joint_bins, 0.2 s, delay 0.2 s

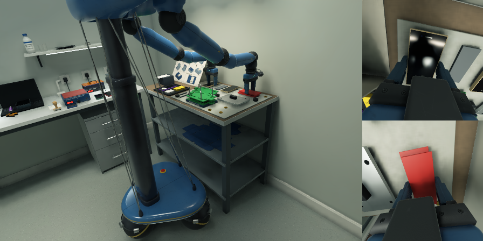R joints -6 50 36 0 -86 -85, 693 -156 822, 0 0 -100, 100 0 0, 57. L joints 0 49 36 0 -85 0, 692 216 812, 0 0 -100, 0 -100 0, 69. Torso joints 646. Base. Camera -429 -992 1296, 49 75 -44, 81 -58 -10

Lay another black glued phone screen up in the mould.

128 128 129 128 126 128 123 128 128 130 128 125 128 155 143 128 128 128
